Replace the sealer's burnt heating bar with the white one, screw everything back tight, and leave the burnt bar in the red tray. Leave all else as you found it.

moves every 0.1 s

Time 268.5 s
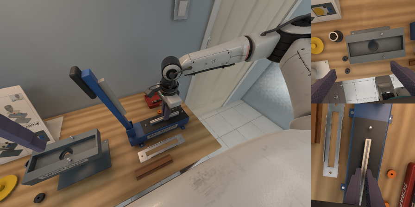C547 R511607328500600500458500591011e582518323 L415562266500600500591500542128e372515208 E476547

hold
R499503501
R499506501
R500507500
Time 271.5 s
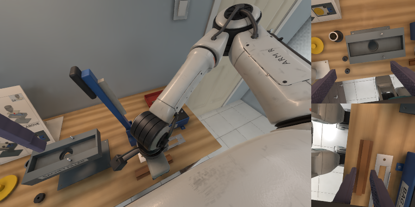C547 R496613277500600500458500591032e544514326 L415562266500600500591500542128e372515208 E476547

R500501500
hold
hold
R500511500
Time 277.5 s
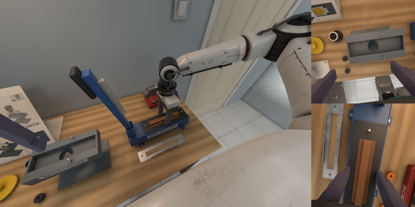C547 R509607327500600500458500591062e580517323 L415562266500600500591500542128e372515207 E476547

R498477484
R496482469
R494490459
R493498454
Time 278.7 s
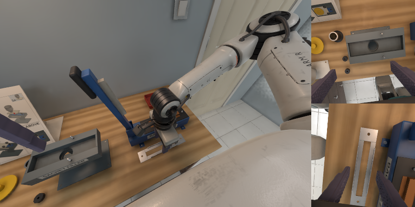C547 R505614297500600500458500591062e567517326 L415562266500600500591500542128e372515208 E476547

hold
hold
R500511501
R500522501500501501500
R500524501
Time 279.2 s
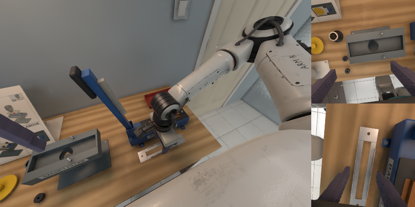C547 R505619297500600500458500591062e567520327 L415562266500600500591500542128e372515208 E476547

R500520500e493509502
R500515500
R500510500501500500500
R500506500
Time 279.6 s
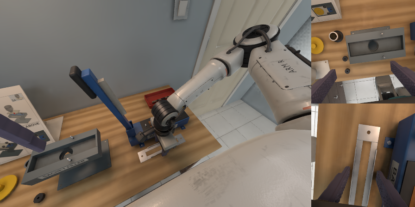C547 R505626297500600500458500591062e564523328 L415562266500600500591500542128e372515208 E476547

hold
hold
R501499500500500500460
R501499500500500500460
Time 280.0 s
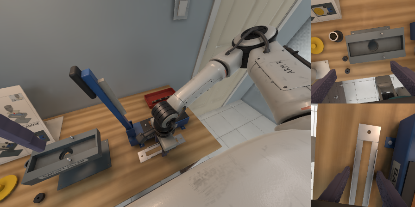C547 R505626297500600501458499591062e564524328 L415562266500600500591500542128e372515208 E476547

R500500500500500500460
hold
R500500500500500500460
R500500500500500500490
R500498500500500500490
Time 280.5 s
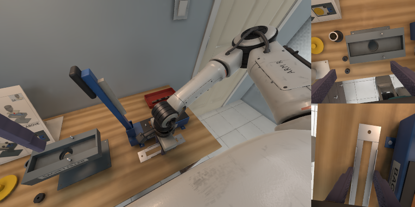C547 R505626297500600500458500591048e564524328 L415562266500600500591500542128e372515208 E476547

R500488500500500500490
R500476500
R500466500
R500460501
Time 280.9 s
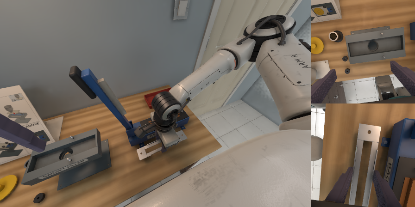C547 R505615297499600500458499591048e567518327 L415562266500600500591500542128e372515208 E476547

R502457505
R504459510e519478490
R509471523e525487490
R513485536e528498491
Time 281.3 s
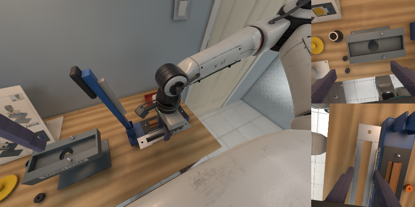C547 R507600303499600500458499591048e576510323 L415562266500600500591500542128e372515208 E476547

R510495543
R504499543
R499503538
R496505532
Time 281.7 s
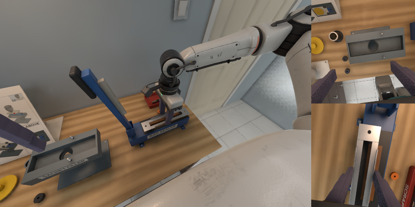C547 R509600323500600500458500591048e582513322 L415562266500600500591500542128e372515208 E476547

R496510521
R498512511
R499508504
R500502501
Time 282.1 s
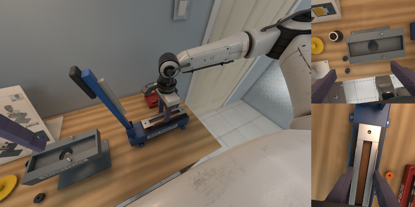C547 R508604327500600500458500591048e580516323 L415562266500600500591500542128e372515208 E476547

hold
hold
R500502500
R499505500500501500500
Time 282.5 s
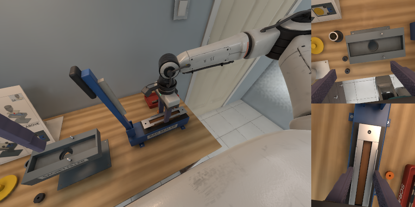C547 R508605327500600500459499591048e581516323 L415562266500600500591500542128e372515208 E476547

R499506500
R500505500
R500505500
R500506500
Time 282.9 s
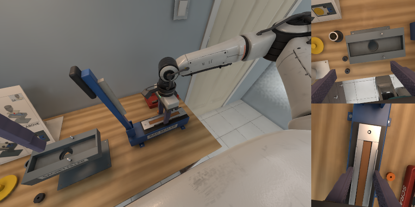C547 R508607327500600500459499591048e580517324 L415562266500600500591500542128e372515208 E476547

R500506500e496500501
R500505499e499498500
R501503499
hold
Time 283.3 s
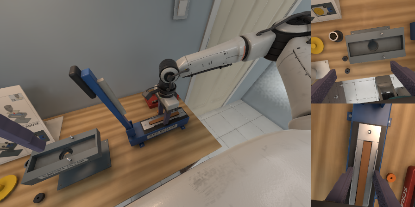C547 R508608327499600500459499591048e580517324 L415562266500600500591500542128e372515208 E476547

hold
hold
R500501501
R500499501
R499499501
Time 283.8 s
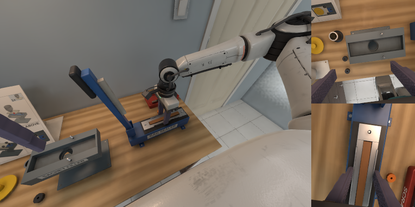C547 R508608327499600500459500591048e580517324 L415562266500600500591500542128e372515208 E476547

R499499500
R499500499
R500500498
hold
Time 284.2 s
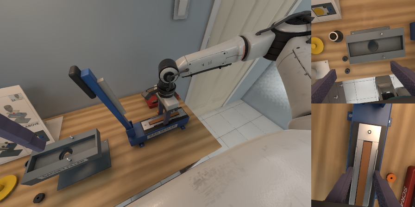C547 R508608327499600500459499591048e579517324 L415562266500600500591500542128e372515208 E476547

R501500498
R502499500
hold
R501499501
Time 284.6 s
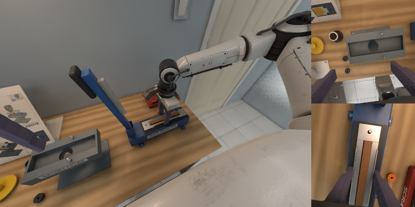C547 R508608327499600500459499591048e580517323 L415562266500600500591500542128e372515208 E476547

R500500502
R499500502
R499500501
R499501500
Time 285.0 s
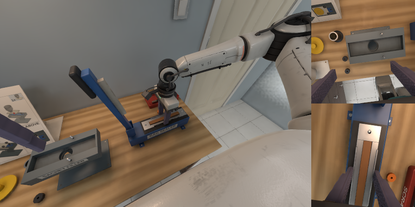C547 R508609327500600500459500591048e579517324 L415562266500600500591500542128e372515208 E476547

R499502499
R500501499
hold
hold
R500501499499500501512
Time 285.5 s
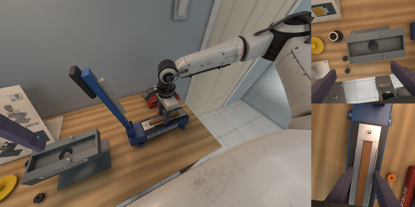C547 R508609327500600501459499591048e579517324 L415562266500600500591500542128e372515208 E476547

hold
hold
hold
R500498501
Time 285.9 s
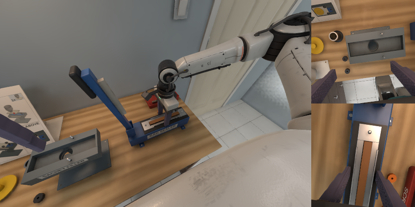C547 R508609327500600500459500591060e579517324 L415562266500600500591500542128e372515208 E476547

R500488502
R499479505500503500482
R498480512501516500500
R497487520501531500500
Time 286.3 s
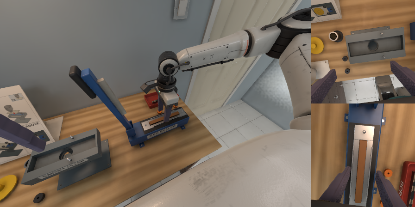C547 R508602330500600501469499595056e580515323 L415562266500600500591500542128e372515208 E476547

R496493524500541501500e495493500
R496497525500545502500
R496500525500546502500
R496502526500547502500
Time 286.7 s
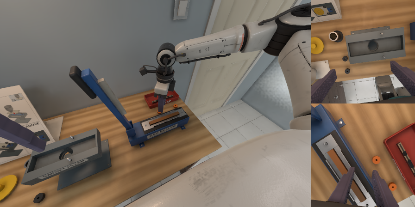C547 R506601341498600501534500594042e578513323 L415562266500600500591500542128e372515208 E476547

R496505525500547501500
R497509522500545501500e490500503
R498516516500538502500
R499522509501528502500
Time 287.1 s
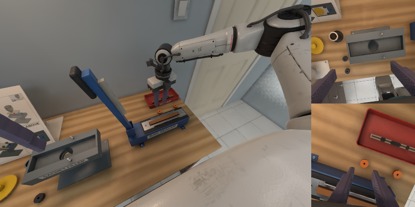C547 R504605350497600502585502553042e574515325 L415562266500600500591500542128e372515208 E476547

R500524503501515501500
R500520500
R500512500500500500500
hold
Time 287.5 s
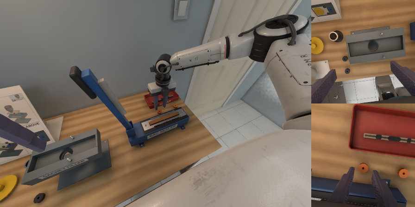C547 R504613351497600503591502541042e573518326 L415562266500600500591500542128e372515208 E476547

hold
hold
R499510500
R499520500500499500500
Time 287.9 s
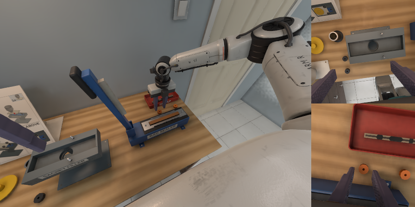C547 R504617351496600503591502541042e572519326 L415562266500600500591500542128e372515208 E476547

R500521500
R500517500
R500513500
R500510500500500500460
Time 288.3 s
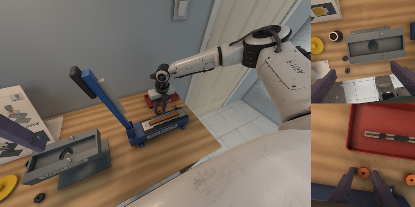C547 R504624351497600502591502542042e571523327 L415562266500600500591500542128e372515208 E476547

R500505500500500500460
R500502500500500500460
hold
R500500500500500500474
hold
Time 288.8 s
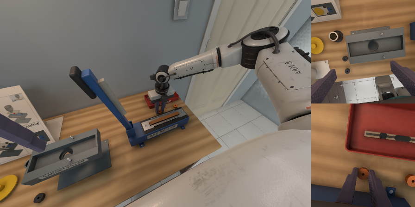C547 R504625351497600502591502542026e570524327 L415562266500600500591500542128e372515208 E476547

R500498500
R500487500
R500474500500499500500e504485497
R500464500500493500500e507481495
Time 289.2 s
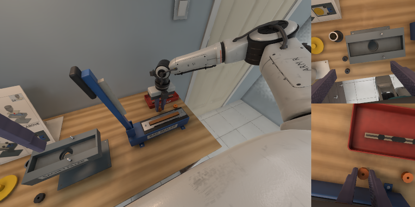C547 R504617351496600503590502544026e571521327 L415562266500600500591500542128e372515208 E476547

R500459498500484499500e506482495
R495459491500471499500e505484495
R489464481499459499500e502486496
R483478469499455499500
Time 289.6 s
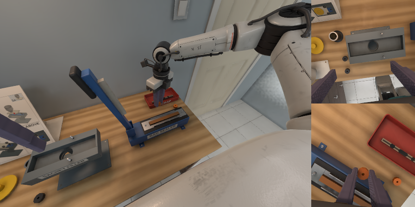C547 R501600345496600501558501581026e574514324 L415562266500600500591500542128e372515208 E476547

R478491461500455500500
R477499458500459501500
R478500458499466501500
R480501462499481500500
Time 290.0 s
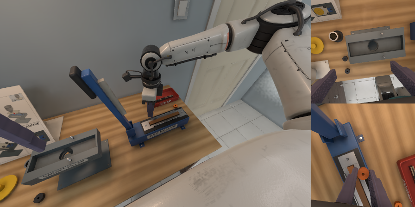C547 R491599326496600499506501600026e568513325 L415562266500600500591500542128e372515208 E476547

R483503468499494500500e481495501
R487506477
R492508486
R496507493
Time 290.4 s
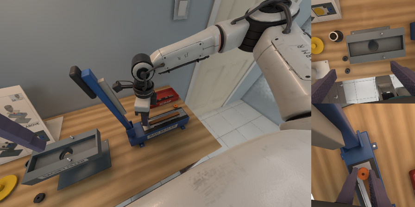C547 R487602317496600498504502600026e561512326 L415562266500600500591500542128e372515208 E476547

hold
hold
hold
R500502500
R501505501
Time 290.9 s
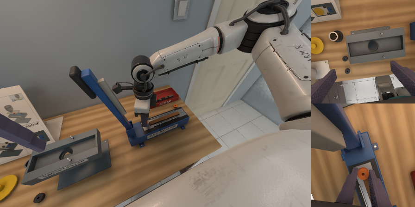C547 R486603317496600498504502600026e560512326 L415562266500600500591500542128e372515208 E476547

R501507501
R500506500
R500506500
R500506500
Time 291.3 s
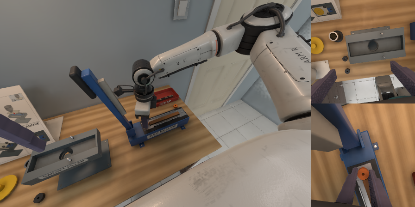C547 R487606317496600498504502600026e560514326 L415562266500600500591500542128e372515208 E476547

hold
hold
R500502500499523500500
R500502500498546499500
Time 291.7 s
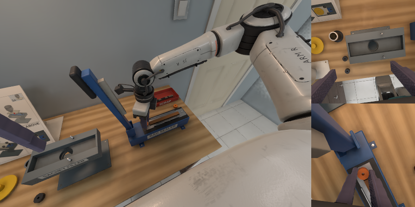C547 R486606317496600499527502596026e560514327 L415562266500600500591500542128e372515208 E476547

R500501500498554499500e497493498
R500501500497554499500
R500501500497554499500
R500501500497555500500e498493498
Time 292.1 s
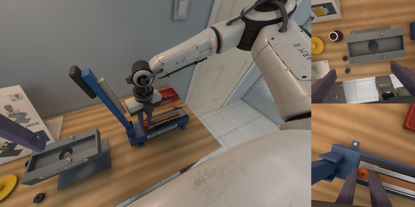C547 R486606317497600499589504546026e558511326 L415562266500600500591500542128e372515208 E476547

R500501500497555500500
R500501500497554500500
R500501500497554500500e498492497
R500501500497554500500
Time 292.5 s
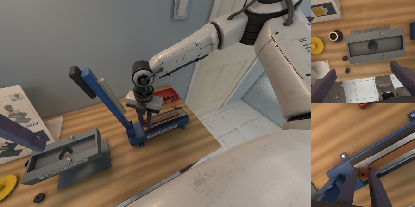C547 R486606317496600499594503465026e557507324 L415562266500600500591500542128e372515208 E476547

R501501500497554499500
R501501500497552499500
R501501500498545499500
R501501500498537498500e493491497
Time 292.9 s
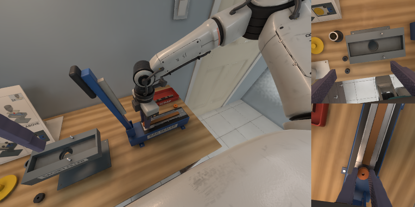C547 R486606317495600499546502411026e556504323 L415562266500600500591500542128e372515208 E476547

R500501499497533498510e486481492
R501501500498523499509e483477488
R501501500499509499500
hold
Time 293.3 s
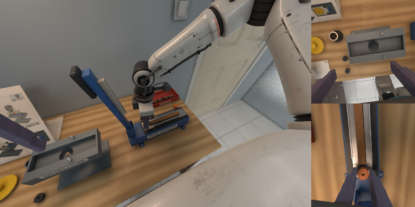C547 R487606317496600498521499402036e552496319 L415562266500600500591500542128e372515208 E476547

hold
hold
R499499500
R499500500501484500500
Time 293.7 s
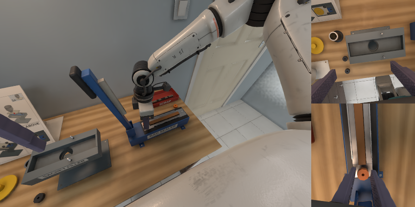C547 R487606317496600498525499403035e552497320 L415562266500600500591500542128e372515208 E476547

R500500500502461501500
R500500500502448501500
R500500500502446501500
R500500501502446501500
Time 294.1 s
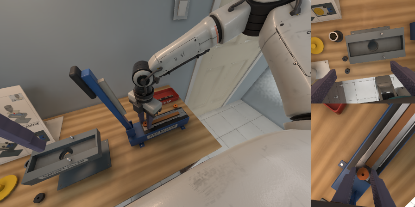C547 R487606317496600498585502447035e555502322 L415562266500600500591500542128e372515208 E476547

R500500500502446501500
R500500500503445501500e504507503
R500500500503445501500
R500500500502446501500
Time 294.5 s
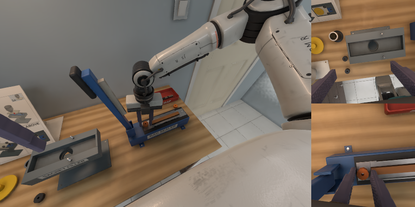C547 R487606317496600498596504528035e557506324 L415562266500600500591500542128e372515208 E476547

R500500500502446501500
R500500500502446501500e503507502
R500500500502446501500
R499500500501462501500
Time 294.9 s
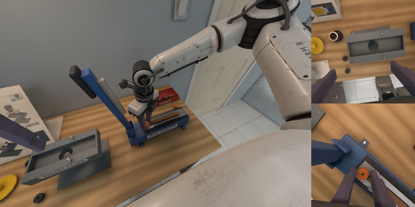C547 R487606317496600498554504584035e558509325 L415562266500600500591500542128e372515208 E476547

R500500500501484500500
hold
R500500500500500500465
hold
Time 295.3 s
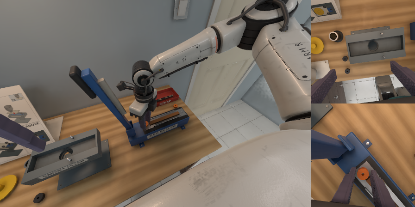C547 R487606317496600498541503591035e558510325 L415562266500600500591500542128e372515208 E476547

hold
hold
hold
hold
R500500500500501500500
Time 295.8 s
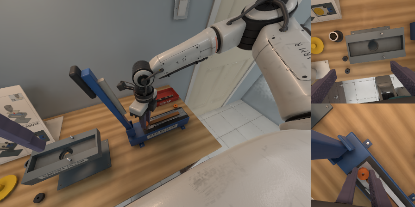C547 R487606317496600498541503591026e558510325 L415562266500600500591500542128e372515208 E476547

R500500500499517500500
R500500500498539500500e498493498
R500500500498551499500
R500500500497554499500
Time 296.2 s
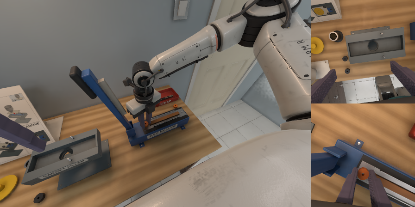C547 R486606317496600499579504561026e557508325 L415562266500600500591500542128e372515208 E476547

R500500500497554500500
R500500500497555500500e497490496
R500500500497555500500
R500500500497554499500
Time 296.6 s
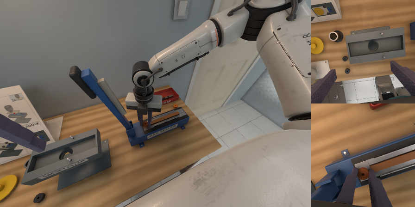C547 R486606317496600499598504482026e556504323 L415562266500600500591500542128e372515208 E476547

R501500500497554499500
R501500500497555499500
R501500500498555498500e492486494
R501500500497554498510
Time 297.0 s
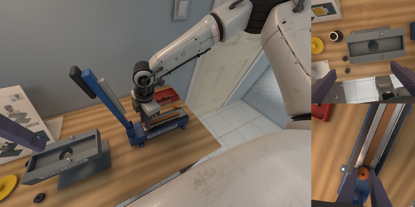C547 R486606317495600499553501415026e554499321 L415562266500600500591500542128e372515208 E476547

R501500500498538498509
R501500500499516499500
hold
R500499500499499499500
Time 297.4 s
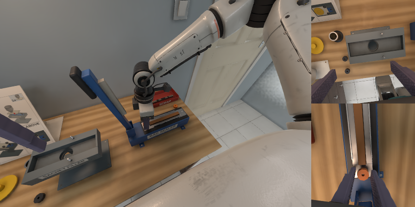C547 R487606317495600499521500402035e552497320 L415562266500600500591500542128e372515208 E476547

R499499500500483500500
R499500500501461501500
R501501500502448501500
R501500500503446501500
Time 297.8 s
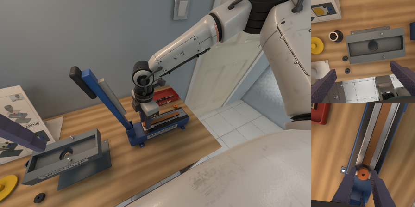C547 R487606317496600498565501424035e554501322 L415562266500600500591500542128e372515208 E476547

R500500500503446501500e504508503
R499500500502445501500
R500500500502445501500
R500500500502446501500
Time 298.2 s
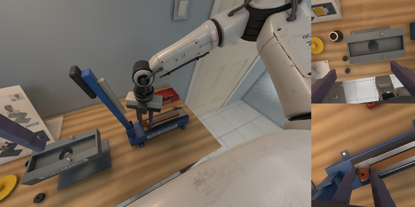C547 R487606317496600498599504487035e557505324 L415562266500600500591500542128e372515208 E476547

R500500500503446501500
R500500500503446501500e502506502
R500500500502445501500
R500500500502446501500
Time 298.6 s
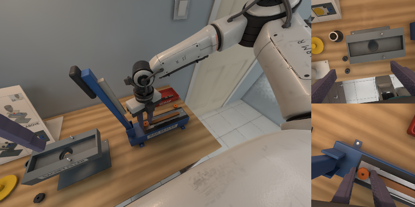C547 R487606317496600498569504572035e558509325 L415562266500600500591500542128e372515208 E476547

R500500500501462501500
R500501500501484500500
hold
R500500499500501500465
